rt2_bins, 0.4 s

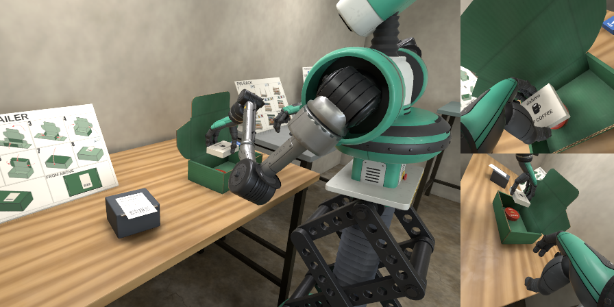R 411 -310 931, 15 20 -97, 62 74 25, 50, tips 15 14 124, 24 80 125, 7 80 126, -10 40 66, -21 39 60. L 493 10 916, 0 -1 -100, -100 -1 0, 67, tips 15 -7 124, 21 -89 125, 4 -90 126, -13 -90 122, -27 -86 109. Base. Camera -141 860 1308, 54 -76 -36, -80 -60 6

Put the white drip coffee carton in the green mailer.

0 128 128 128 128 128 128 120 128 128 128 128 128 128 128 128 128 128 128 128 128 128 128 137 64 108 128 128 128 116 128 128 128 128 128 128 128 128 128 128 128 128 128 128 128 128 128 128
